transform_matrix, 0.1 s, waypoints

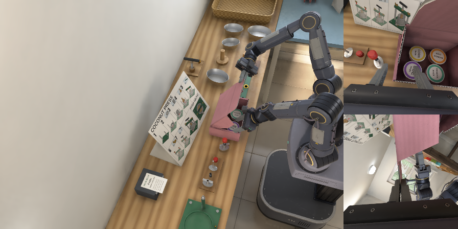R 480 -91 253, 6 99 -9, -84 0 -54, 2. L 452 106 136, 63 1 -77, 4 -100 3, 60. Base. Camera 355 976 1464, 27 -51 -81, -94 -34 -10
right matrix: 0.542 -0.838 0.059 0.480 -0.109 0.000 0.994 -0.091 -0.833 -0.545 -0.091 0.253; gripper: 0.002
left matrix: 0.773 0.043 0.633 0.452 0.049 -0.999 0.007 0.106 0.632 0.025 -0.774 0.136; gripper: 0.060
base: 0.000 0.000 0.000

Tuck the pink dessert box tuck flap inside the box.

right matrix: 0.674 -0.735 0.075 0.473 -0.109 0.002 0.994 -0.091 -0.731 -0.678 -0.079 0.246; gripper: 0.000
left matrix: 0.804 -0.116 0.584 0.418 -0.113 -0.993 -0.043 0.123 0.584 -0.031 -0.811 0.155
base: -0.001 0.000 0.001
